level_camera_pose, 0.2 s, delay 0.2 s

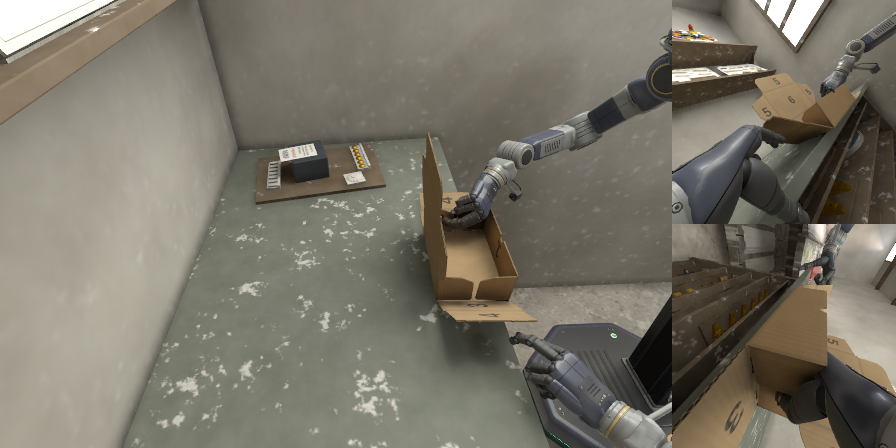R 229 678 803, -88 47 3, -4 -1 -100, 0, tips 16 44 121, 23 57 124, 6 55 124, -10 43 56, -22 42 51. L 300 707 406, -43 67 60, 39 74 -54, 96, tips 15 11 123, 24 -103 125, 7 -105 125, -10 -40 66, -21 -39 60. Base. Camera 1575, -5 64 77, 100 9 0
R557670451412547503496499400000t500500500i500500500m500500500r500500500l500500500 L575677351457567560539574446096t500500500i500500500m500500500r500500500l500500500 B500500500

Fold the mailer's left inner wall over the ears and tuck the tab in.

R557671451412547504496500400000t503527485i498486494m498481487l501500500 L573670358463567564534574442096t500500501i500499500m500501500l501500499
